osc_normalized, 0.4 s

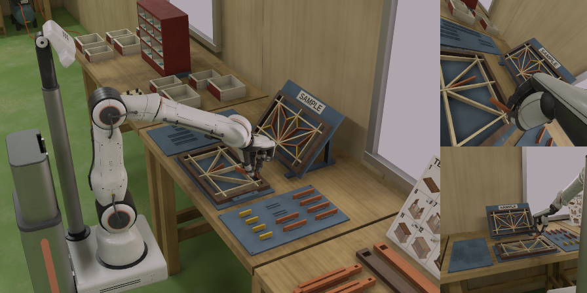R 572 83 71, 9 3 -100, 76 64 9, 0, tips 21 55 176, 34 76 177, 10 76 178, -14 61 79, -31 59 72. Base. Camera -160 -1535 1233, 30 80 -51, 93 -36 -2

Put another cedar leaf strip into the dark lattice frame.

[-0.067, 0.248, -0.001, -0.024, -0.004, -0.355, 1.00, 0.000, 0.000, 0.000, 0.000, 0.000, 0.000, 0.000, 0.000, 0.000, 0.000, 0.000, 0.000, 0.000, 0.000, 0.000, 0.000, 0.000, 0.000]
